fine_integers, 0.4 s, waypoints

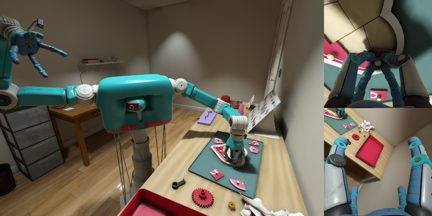R 299 -334 580, 58 63 -53, 68 -72 -12, 126, tips 0 -73 123, 72 0 123, 0 72 123, -72 0 123. L 401 434 34, -1 0 -100, 46 89 0, 20, tips 0 17 123, 16 0 123, 0 -17 123, -17 0 123. Base. Camera 926 -108 570, -90 27 -33, 30 95 -4
29888,-33416,57952,-22662,-8147,-11903,12610,0,-7256,12322,7237,0,12328,0,7237,12328,-7239,0,12327,40117,43408,3429,-7409,-30434,26,2009,0,1671,12346,1647,0,12330,0,-1678,12304,-1675,0,12303,0,0,0

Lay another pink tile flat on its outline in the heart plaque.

29876,-33415,57954,-22659,-8149,-11909,12610,0,-7253,12323,7235,0,12329,0,7235,12329,-7235,0,12329,41163,42674,5755,-6477,-30640,41,2411,0,1871,12346,1849,0,12330,0,-1889,12300,-1877,0,12283,2,1,0
